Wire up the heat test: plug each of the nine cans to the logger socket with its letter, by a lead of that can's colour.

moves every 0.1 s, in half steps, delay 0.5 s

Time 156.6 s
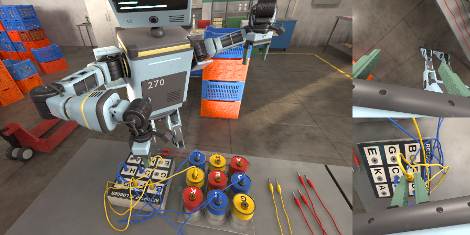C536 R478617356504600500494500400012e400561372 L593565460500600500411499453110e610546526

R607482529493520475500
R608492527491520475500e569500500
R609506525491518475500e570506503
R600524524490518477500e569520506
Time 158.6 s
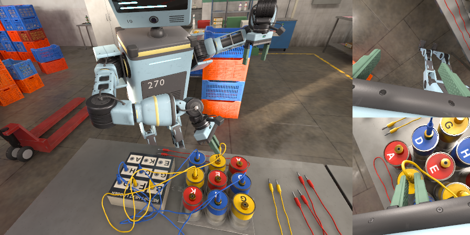C536 R541626374549584476457500410012e437573373 L593565460500600500411499453110e610546526

hold
R500500500
hold
hold
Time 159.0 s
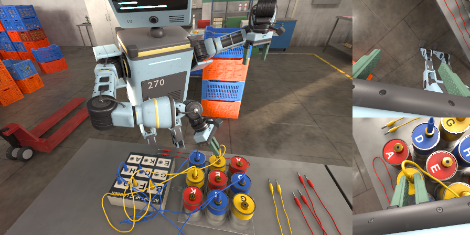C536 R541628374550583476457500410012e437574373 L593565460500600500411499453110e610546526

R500504500
R500508500
R500512500
R500510500
R500510500
R500514500
R500516500
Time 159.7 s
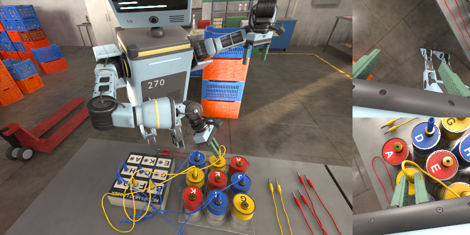C536 R541629374550583476457500410012e437575373 L593565460500600500411499453110e610546526

R500514500
R500514500
R500518500
R499520502
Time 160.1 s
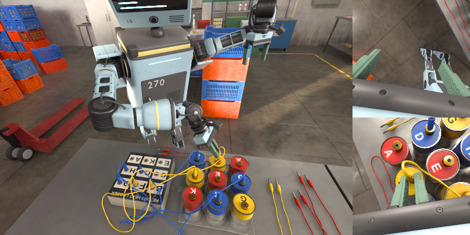C536 R541631374550583476457500410012e437576373 L593565460500600500411499453110e610546526

R499522502
R499522502
R499520502
R499518502
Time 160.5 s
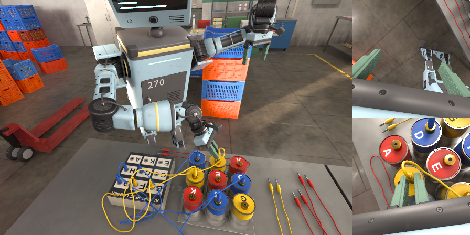C536 R541633374550583476457500410012e437577373 L593565460500600500411499453110e610546526

R499518502
R499518502
R499522502
R499524502
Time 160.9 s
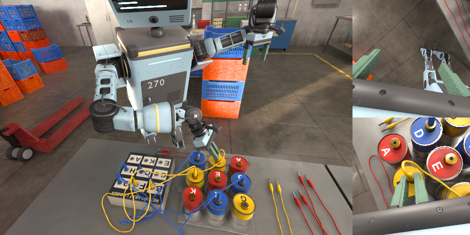C536 R541635374550583476457500410012e437579373 L593566460500600500411499453110e610546526

R497528501
hold
hold
R499520502
R499512502
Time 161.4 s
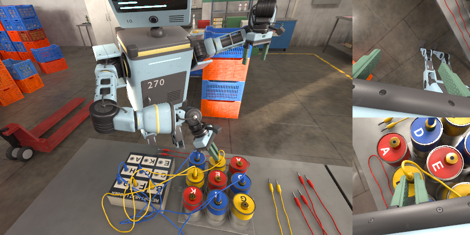C536 R541635374551583475457500410012e437579373 L593565460500600500411499453110e610546526

R499510502
R499510502502500505514
hold
R499510502501500503500
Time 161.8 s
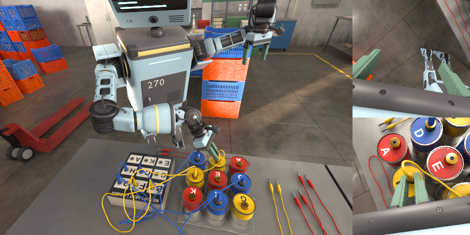C536 R541635374551582475457500410012e437579373 L593566460500600500411499453110e610546526

hold
hold
hold
R496494500
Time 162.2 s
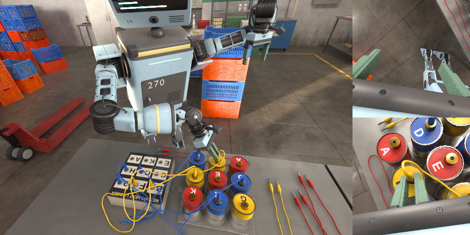C536 R541635374550583475457500410012e437579373 L593565460500600500411499453110e610546526

R478474511
R462450519
R457428521
R462416519e466450488
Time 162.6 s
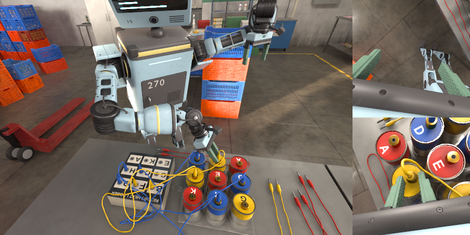C536 R541636374550583476457500410026e437580374 L593565460500600500411499453110e610546526

R471416514e473448491
R478426512e478456495
R486456507e490474498
hold
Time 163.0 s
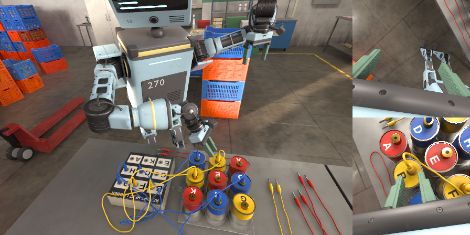C536 R534626377550583476457499410026e431575372 L593565460500600499411499453110e610546526

hold
hold
hold
hold
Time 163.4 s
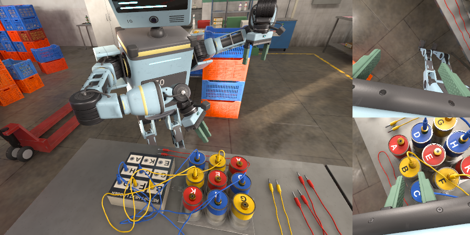C536 R529611380550583476457499410026e427566370 L593565460500600499411499453110e610546526

B500501499
B499503495
B498505490
B498508485
B497512480
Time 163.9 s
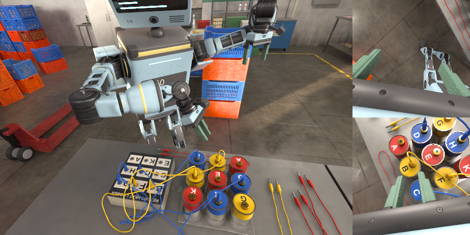C536 R529612380549584476457499410026e427566370 L593565460500600499411499453110e610546526

B496515475
B495517470
B495520465
R500500500501500498500 B494523460
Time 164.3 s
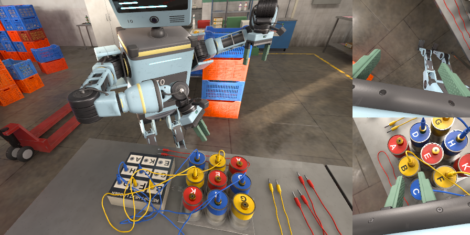C536 R527612380549584475454499411026e425566373 L594565458500600500410500456110e613546523

B494525456
B493527452
B493529448
B493531445
